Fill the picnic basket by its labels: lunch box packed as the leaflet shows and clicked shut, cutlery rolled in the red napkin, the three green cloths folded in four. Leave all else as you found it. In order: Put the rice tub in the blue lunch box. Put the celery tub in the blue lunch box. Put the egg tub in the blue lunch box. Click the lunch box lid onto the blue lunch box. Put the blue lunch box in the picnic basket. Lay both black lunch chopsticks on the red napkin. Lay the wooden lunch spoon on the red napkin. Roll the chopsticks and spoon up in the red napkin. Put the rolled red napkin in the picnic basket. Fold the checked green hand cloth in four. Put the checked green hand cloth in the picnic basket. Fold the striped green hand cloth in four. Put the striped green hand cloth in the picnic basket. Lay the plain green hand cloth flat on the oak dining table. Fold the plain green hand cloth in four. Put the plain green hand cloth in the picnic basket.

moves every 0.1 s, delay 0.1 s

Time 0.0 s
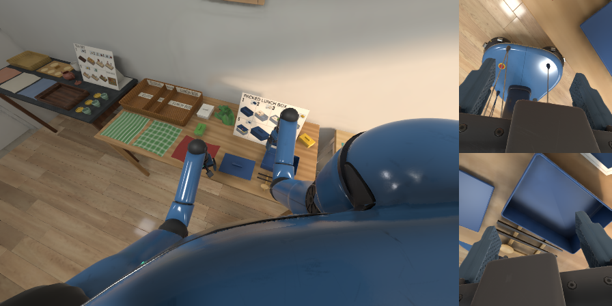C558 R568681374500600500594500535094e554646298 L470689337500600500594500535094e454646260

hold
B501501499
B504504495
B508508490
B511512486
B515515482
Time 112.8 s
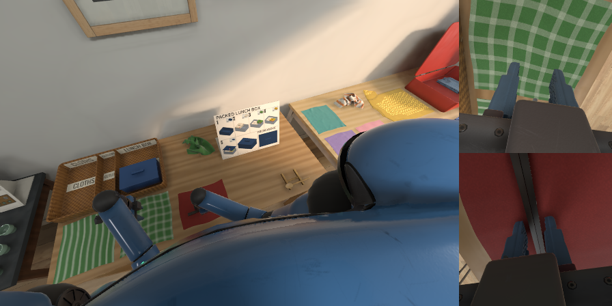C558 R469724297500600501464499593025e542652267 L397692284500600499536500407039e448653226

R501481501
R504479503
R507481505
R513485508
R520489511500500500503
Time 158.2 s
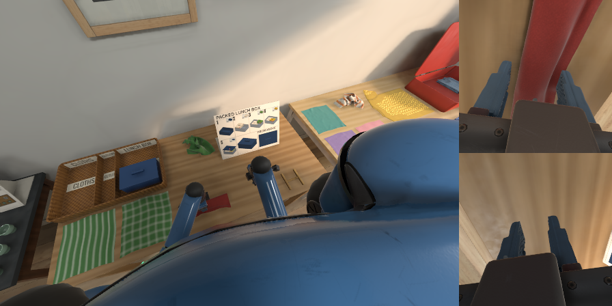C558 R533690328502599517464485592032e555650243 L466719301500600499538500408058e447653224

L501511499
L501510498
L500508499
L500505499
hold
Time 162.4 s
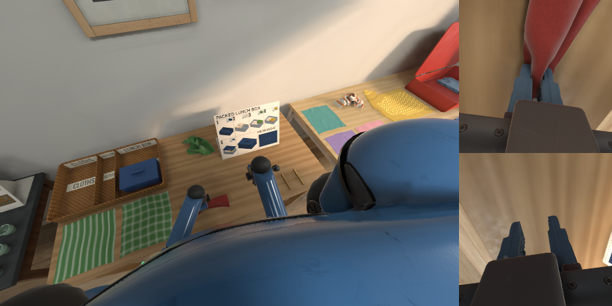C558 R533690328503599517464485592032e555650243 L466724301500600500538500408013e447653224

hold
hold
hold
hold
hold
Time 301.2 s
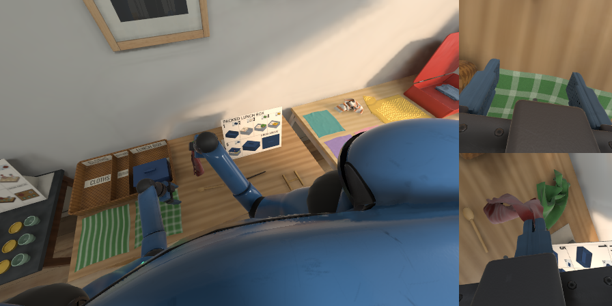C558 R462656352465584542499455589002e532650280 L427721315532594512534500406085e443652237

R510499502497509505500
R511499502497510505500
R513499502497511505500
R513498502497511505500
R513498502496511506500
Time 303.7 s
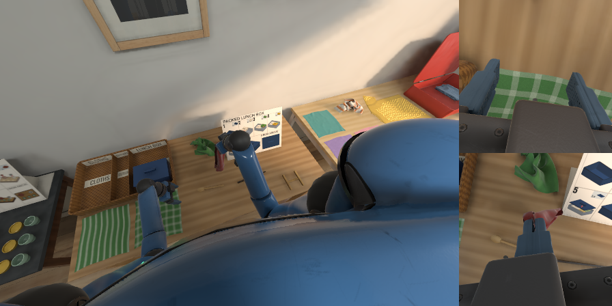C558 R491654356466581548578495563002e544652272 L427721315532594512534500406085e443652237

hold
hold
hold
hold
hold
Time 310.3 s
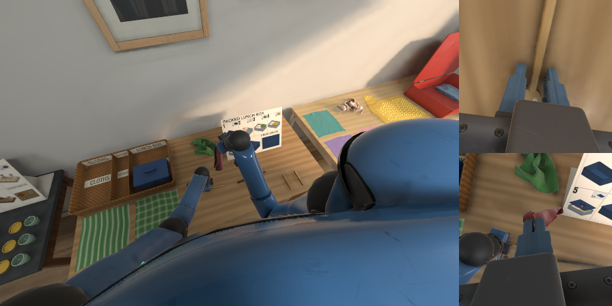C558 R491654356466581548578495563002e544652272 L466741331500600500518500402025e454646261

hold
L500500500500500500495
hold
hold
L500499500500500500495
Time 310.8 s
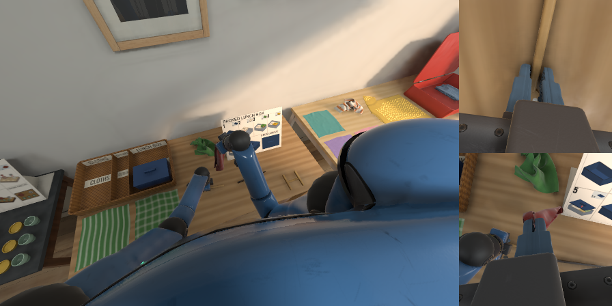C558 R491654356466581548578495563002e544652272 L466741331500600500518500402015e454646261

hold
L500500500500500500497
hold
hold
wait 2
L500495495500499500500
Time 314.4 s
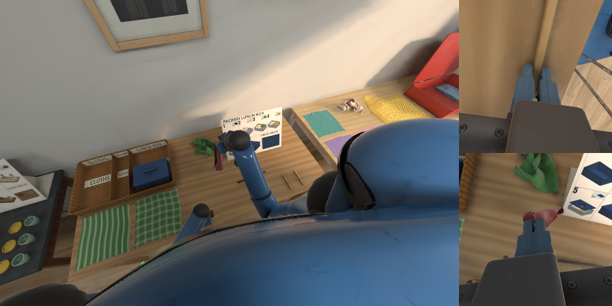C558 R491654356466581548578495563002e544652272 L470741285500600500534500406012e443652216

hold
hold
L500499500500500500508
hold
hold
hold
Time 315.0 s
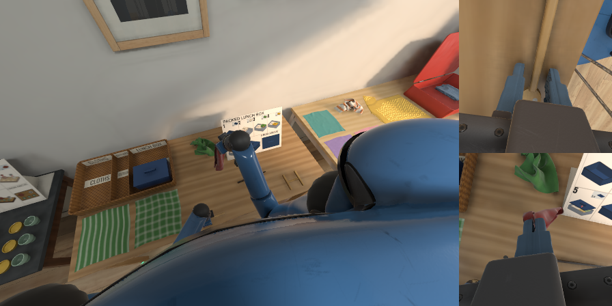C558 R491654356466581548578495563002e544652272 L470741285500600500534500406028e443652216

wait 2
L500491502500499500503
L500482504500498500505
L500480505500498500500
L501483505500498500500
L502488506501496499500
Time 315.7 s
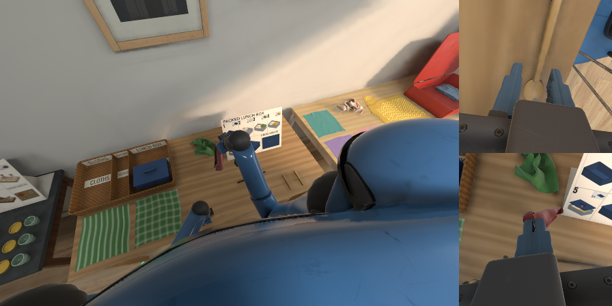C558 R491654356466581548578495563002e544652272 L470733287500600500537500407033e443652215

L502492507503494498500
L503495508504493497500
L504497508504493497503
L504497509505492497500
L504497510506491497505
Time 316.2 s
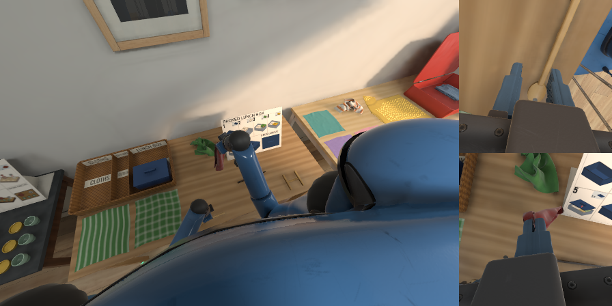C558 R491654356466581548578495563002e544652272 L472730291504600507548504412033e443652214

L504496512506490497500
L504496513506490496500
L505496513507489496500
L505496513507488496503
L505495514507488495500
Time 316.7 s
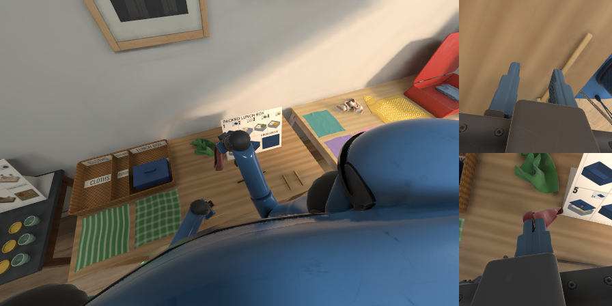C558 R491654356466581548578495563002e544652272 L474728298508598520565510425041e443651213

L505495515508488495500
L505495515508487495500
L505495515508487495504
L505494515508487495500
L505494515508487496500
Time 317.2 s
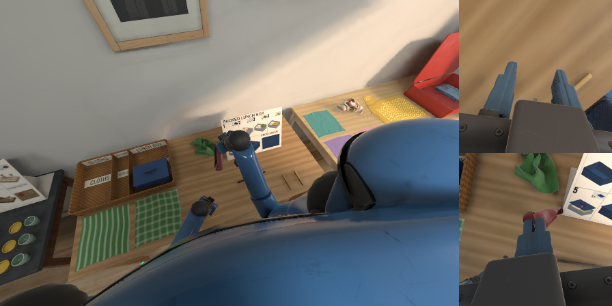C558 R491654356466581548578495563002e544652272 L477726306510593536583513445045e442651213

L505495516508487496500
L504495516508487495504
L504494515508488495500
L504494514508488495500
L504495513507488496500
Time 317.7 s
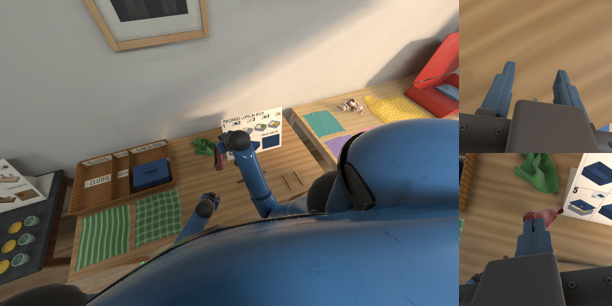C558 R491654356466581548578495563002e544652272 L480722316507584554595511471049e442652215

L504495513507488496504
L503495513507489496500
L503495512506490496500
L503496511506490496500
L502496510506490497500
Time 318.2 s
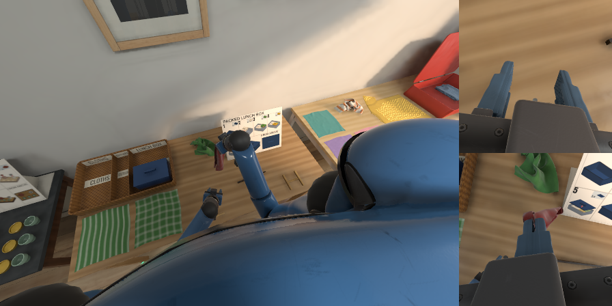C558 R491654356466581548578495563002e544652272 L481720322500577564600505493053e443652218

L502496509505492497500
L502496509504493497503
L502497508504493497500
L502497506504494498500
L501498504
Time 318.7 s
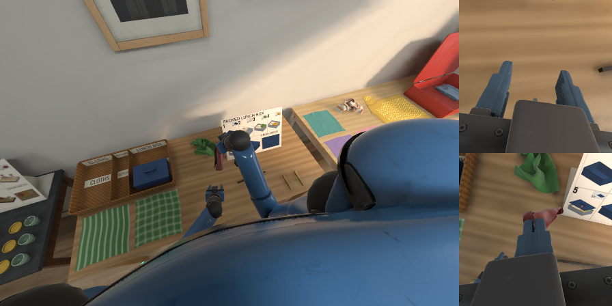C558 R491654356466581548578495563002e544652272 L482718327495572570600500507056e444652221

L501499501501499500500
hold
hold
hold
hold
L499499503501503499500
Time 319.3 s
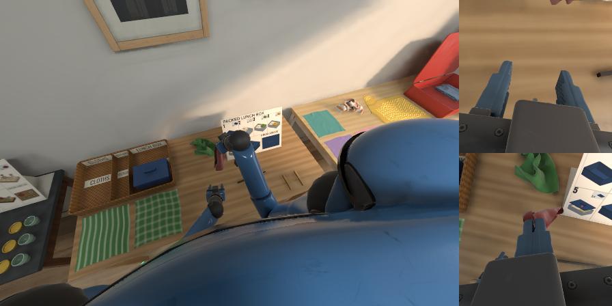C558 R491654356466581548578495563002e544652272 L483718327494570571600500509056e444652222

L497497505502506498500
L496495506502508498500
L497495507503509499503
L497495508503510498500
L496495508503511498500
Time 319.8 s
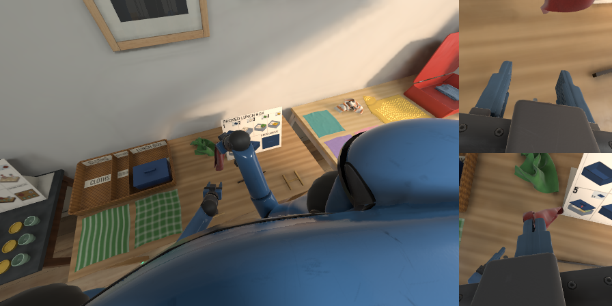C558 R491654356466581548578495563002e544652272 L481716331507567574600497493056e444652219

L496494509504512498500
L496493510505513497500
L495493510505513497500
L495493509505513498500
L496492510505514498500
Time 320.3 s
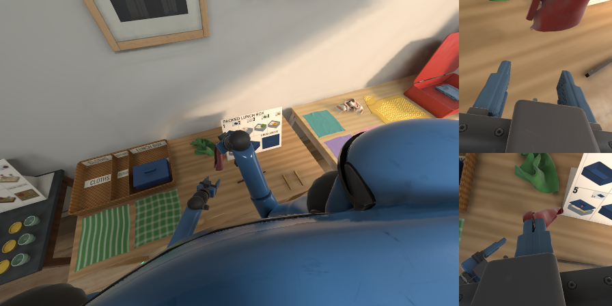C558 R491654356466581548578495563002e544652272 L479713336526561575596494472059e445652218

L496492510505515497500
L495492510505515497503
L495492511505515497500
L496492511505515497500
L495491510506516497500
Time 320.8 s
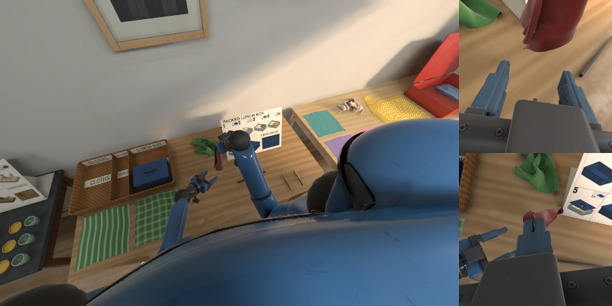C558 R491654356466581548578495563002e544652272 L476708342550552569584493446062e447652224

L495492509505515498500
L495492509505514498500
L495493508505514497500
L494493508504513497503
L495493507504512498500
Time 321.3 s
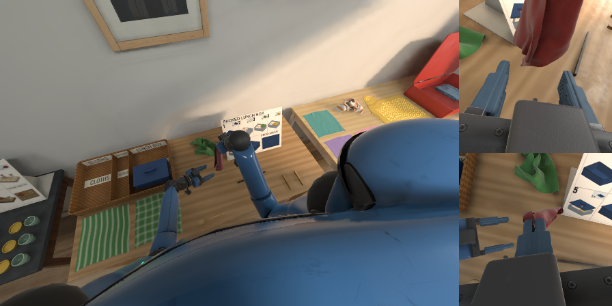C558 R491654356466581548578495563002e544652272 L473704347570542557565495424062e446652238

L495494507504512498500
L496494506503511498500
L496494505503510499500
L496496505503508499500
L497496504502507498500
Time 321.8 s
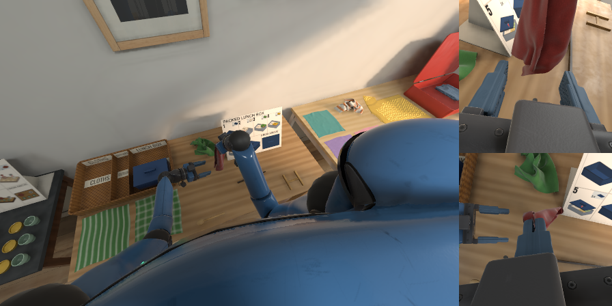C558 R491654356466581548578495563002e544652272 L470701350583535543546500411065e440648254

L498498502501505499500
L499499501
hold
hold
L505501502
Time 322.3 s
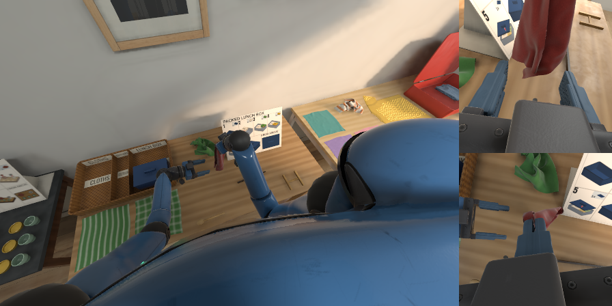C558 R491654356466581548578495563002e544652272 L469700351585534540542500409065e439647258

L510502506500500500495
L513502509
L515503511500500500492
L516503511
L515503510500500500495
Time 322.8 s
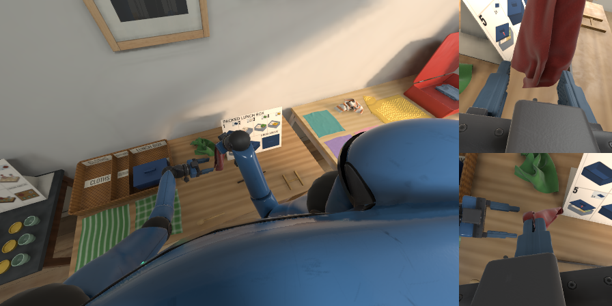C558 R491654356466581548578495563002e544652272 L476702355585534540542500409057e440645262

L513502508
L510502507
L506501503
hold
hold
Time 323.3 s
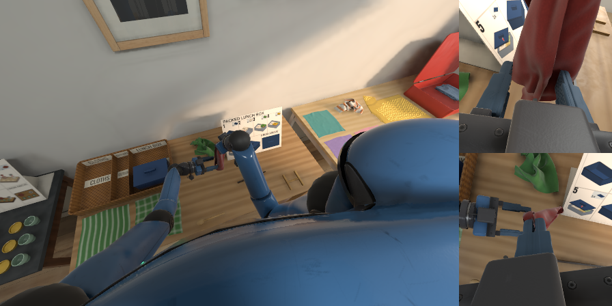C558 R491654356466581548578495563002e544652272 L481702359585534540542500409055e441643267

hold
L500500500
hold
hold
hold
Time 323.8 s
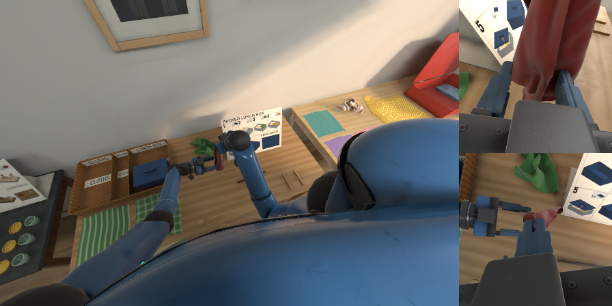C558 R491654356466581548578495563002e544652272 L481703359585534540542500409055e441643267

L500499500500500500486
hold
hold
hold
hold
hold
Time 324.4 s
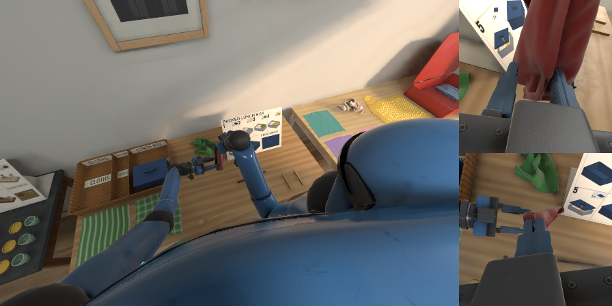C558 R491654356466581548578495563002e544652272 L481702359585534540542500409041e441643267

L500500500500500500486
hold
hold
L500500500500500500487
hold
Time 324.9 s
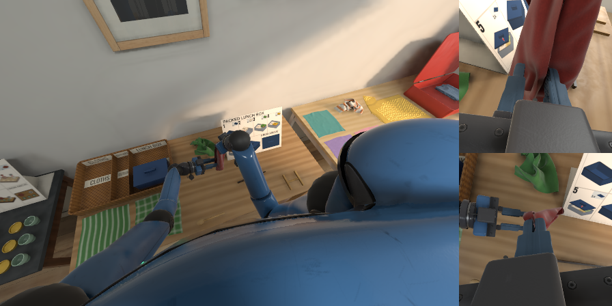C558 R491654356466581548578495563002e544652272 L481703359585534540542500409014e441643267

L500499500500500500497
L500499500500500500493
L500500499
L500500499500500500510
hold
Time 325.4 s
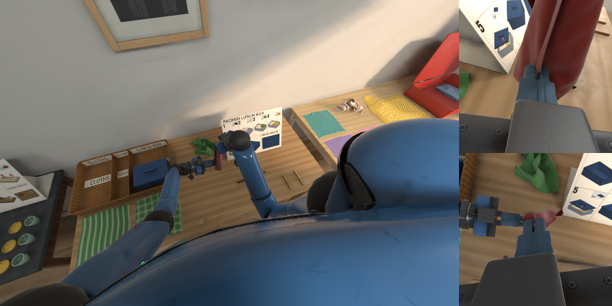C558 R491654356466581548578495563002e544652272 L481703359585534540542500409004e441643267

hold
hold
hold
L500500500500500500486
hold
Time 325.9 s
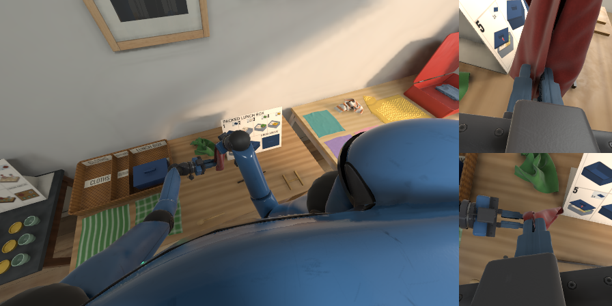C558 R491654356466581548578495563002e544652272 L481703359585534540542500409014e441643267

hold
hold
hold
hold
hold
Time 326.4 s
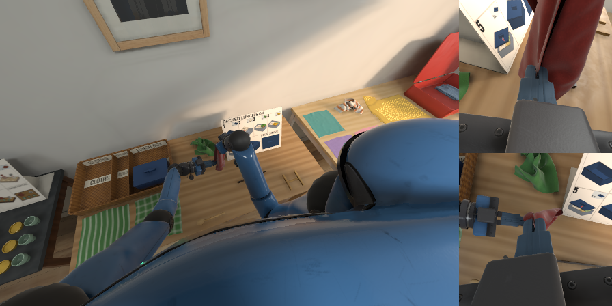C558 R491654356466581548578495563002e544652272 L481703359585534540542500409002e441643267

hold
hold
hold
hold
hold
